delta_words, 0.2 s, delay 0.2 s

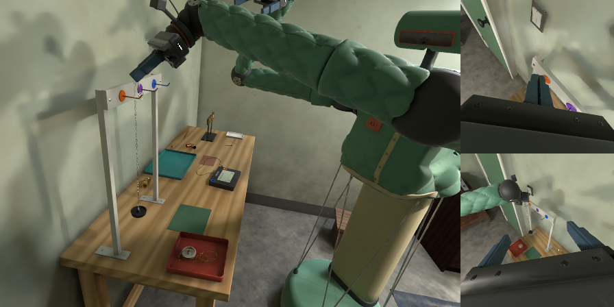R 56 -87 934, -68 44 -59, -71 -18 68, 110. L -201 109 589, -63 67 -39, -53 0 85, 2. Camera 642, 5 43 90, 99 -12 0

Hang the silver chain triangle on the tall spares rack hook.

R right 0 tipaway 0 L left 10 down 8 away 1 tipaway 0 open 1
